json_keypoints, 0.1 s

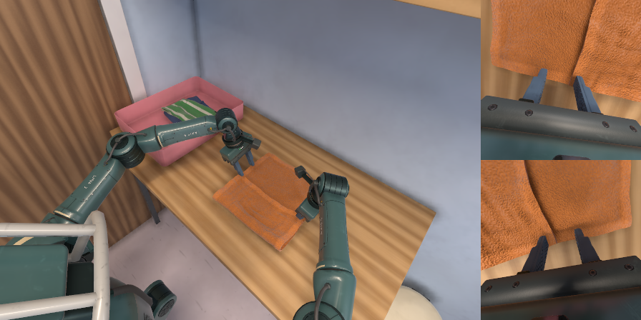R 634 -119 805, 20 26 -95, 98 -1 20, 45. L 633 130 803, 19 -25 -95, -98 0 -19, 45. Base. Camera 175 -269 1475, 51 47 -72, 69 -72 2
{"right": {"points": [609.9, -149.9, 919.0, 601.8, -119.0, 798.9, 665.4, -119.4, 812.0]}, "left": {"points": [610.4, 160.7, 916.9, 601.0, 130.5, 796.7, 664.9, 130.4, 809.4]}, "base": [0.0, 0.0, 0.000]}

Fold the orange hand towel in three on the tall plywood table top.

{"right": {"points": [599.6, -150.7, 931.9, 597.5, -119.6, 811.2, 662.6, -119.8, 828.9]}, "left": {"points": [599.9, 160.9, 929.9, 596.5, 131.0, 808.8, 662.4, 130.8, 826.2]}, "base": [-0.1, 0.0, 0.000]}
